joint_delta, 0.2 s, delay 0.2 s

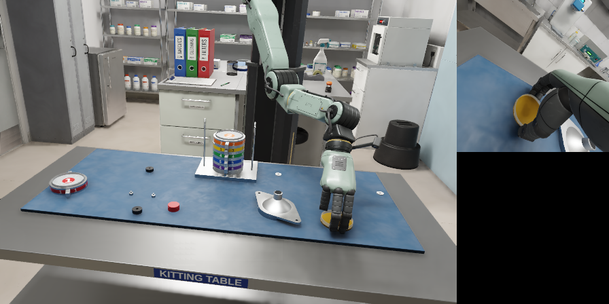R joints -56 35 59 -22 -64 38, 525 567 29, 0 0 -100, 93 37 0, 76, tips 19 5 149, 31 101 150, 8 100 150, -13 49 77. Torso joints 719. Base. Camera 1317 778 510, -75 -53 -38, -59 81 4

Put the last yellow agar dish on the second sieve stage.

R500500503500497499485t500504500i500497500m500497500r500501495 B500500500
